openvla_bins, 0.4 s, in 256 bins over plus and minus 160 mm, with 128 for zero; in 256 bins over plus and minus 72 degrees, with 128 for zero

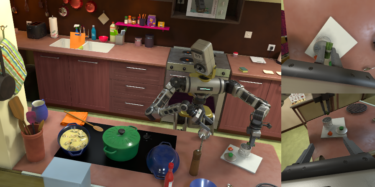R 462 214 1760, 77 63 -9, -42 40 -82, 90. L 703 318 1670, -2 89 45, -19 44 -88, 19. Base. Camera 1131, 6 -88 -46

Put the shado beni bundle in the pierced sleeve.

128 128 128 128 128 128 209 117 141 147 129 127 129 43 128 128 128
